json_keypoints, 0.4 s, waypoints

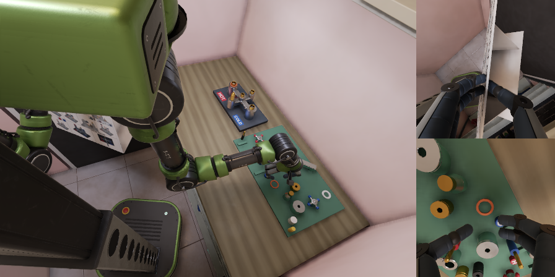R 181 -664 906, 0 1 -100, 3 100 1, 38, tips 0 -28 129, 12 27 131, -12 27 130. L 405 223 1072, -4 29 -96, 94 -32 -13, 0, tips 0 7 145, 12 -6 145, -12 -7 146. Base. Camera -175 -321 1671, 56 -4 -82, 5 -100 8
{"right": {"points": [181.2, -664.4, 1025.6, 180.2, -692.8, 905.4, 182.1, -634.6, 905.8], "thumb": [0.0, -28.4, 129.4], "index": [11.5, 27.0, 130.8], "middle": [-11.5, 27.0, 130.4]}, "left": {"points": [409.6, 188.9, 1187.2, 414.6, 219.8, 1070.9, 395.9, 226.3, 1073.5], "thumb": [0.0, 7.3, 144.5], "index": [11.5, -6.0, 145.5], "middle": [-11.5, -6.8, 145.8]}, "base": [0.0, 0.0, 0.000]}

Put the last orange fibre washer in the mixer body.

{"right": {"points": [165.3, -660.0, 1010.1, 163.7, -688.5, 890.0, 165.5, -630.6, 890.2], "thumb": [0.0, -28.5, 129.5], "index": [11.5, 26.9, 130.9], "middle": [-11.5, 27.1, 130.3]}, "left": {"points": [409.7, 188.7, 1188.2, 415.0, 220.0, 1072.0, 396.3, 226.5, 1074.7], "thumb": [0.0, -17.5, 130.6], "index": [11.5, 17.7, 130.9], "middle": [-11.5, 15.5, 133.5]}, "base": [0.0, 0.3, 0.000]}
